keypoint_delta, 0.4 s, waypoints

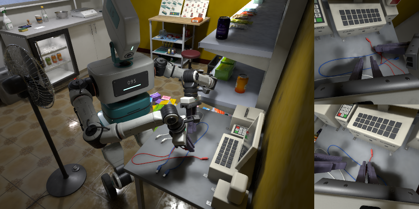R 147 683 640, 41 89 18, -16 27 -95, 8. L 160 652 730, 4 90 -43, -60 -32 -73, 27. Base. Camera 745, -1 56 83, 100 2 0

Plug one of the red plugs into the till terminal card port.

R397515429536452546534462570 L370505451521468460510483461 B500500500
